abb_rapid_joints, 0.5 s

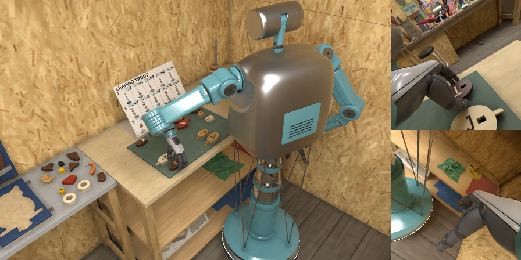R joints -31 28 -17 80 43 -19 -23, 99 -281 637, -28 4 -96, 91 34 -25, 96, tips 15 -12 123, 21 106 124, 4 106 125. L joints 9 74 -46 105 82 -92 -128, 158 440 875, -10 21 -97, 92 38 -1, 53, tips 15 -12 125, 21 -81 126, 5 -80 124. Torso joints 421. Base. Camera -940 791 1950, 73 -31 -61, -43 -90 -5
T_ROB_R: MoveAbsJ [-30.9,27.6,-17.4,79.7,42.8,-19.1,-23.2], vmax, fine, tool0;
T_ROB_R: g_MoveTo 96.0;
T_ROB_R: Set_thumb [15.1,-12.0,123.1];
T_ROB_R: Set_index [21.2,105.6,124.2];
T_ROB_R: Set_middle [4.1,106.2,125.3];
T_ROB_L: MoveAbsJ [9.0,73.5,-46.1,104.9,82.0,-91.8,-127.7], vmax, fine, tool0;
T_ROB_L: g_MoveTo 53.3;
T_ROB_L: Set_thumb [15.3,-12.5,124.5];
T_ROB_L: Set_index [21.5,-81.2,125.6];
T_ROB_L: Set_middle [4.8,-80.4,124.0];
Set_torso [420.5];
Set_base [0.0,0.0,0.0];

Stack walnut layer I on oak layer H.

T_ROB_R: MoveAbsJ [-30.9,27.6,-17.2,79.8,42.7,-19.2,-23.2], vmax, fine, tool0;
T_ROB_R: Set_thumb [15.0,-11.9,123.1];
T_ROB_L: MoveAbsJ [9.0,73.7,-46.0,105.2,81.8,-91.5,-127.4], vmax, fine, tool0;
T_ROB_L: g_MoveTo 39.7;
T_ROB_L: Set_thumb [15.4,-19.6,124.6];
T_ROB_L: Set_index [21.5,-71.5,125.7];
T_ROB_L: Set_middle [4.2,-74.8,125.2];
